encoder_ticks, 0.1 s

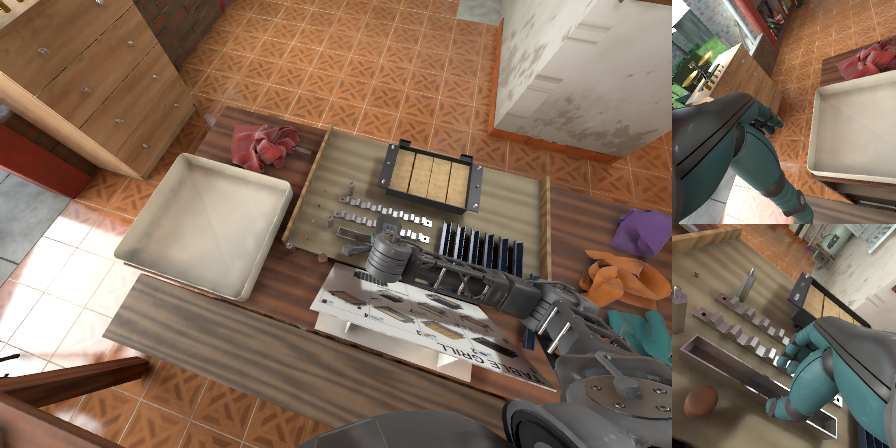R joints 14 41 -50 130 -1 -104 86, 397 -187 906, 0 -1 -100, 84 -54 1, 41, tips 15 19 124, 24 75 125, 7 75 125, -10 40 66. L joints 1 66 37 120 72 -98 15, 422 476 1227, 0 0 -100, -100 0 0, 96, tips 15 12 123, 21 -106 124, 4 -106 125, -13 -107 122. Torso joints 503. Base. Head -15 68. Camera 215 -15 1562, 36 -10 -93, -26 -97 0
2207,2509,1478,3526,2035,869,3027,41,15,19,124,24,75,125,7,75,125,-10,40,66,2062,2796,2465,3418,2871,929,2215,96,15,12,123,21,-106,124,4,-106,125,-13,-107,122,503,0,0,2048,1878,2822

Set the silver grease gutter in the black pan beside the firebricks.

2203,2511,1477,3520,2032,881,3029,41,15,19,124,24,75,125,7,75,125,-10,40,66,2062,2796,2465,3418,2871,929,2215,96,15,12,123,21,-106,124,4,-106,125,-13,-107,122,503,0,0,2048,1878,2821
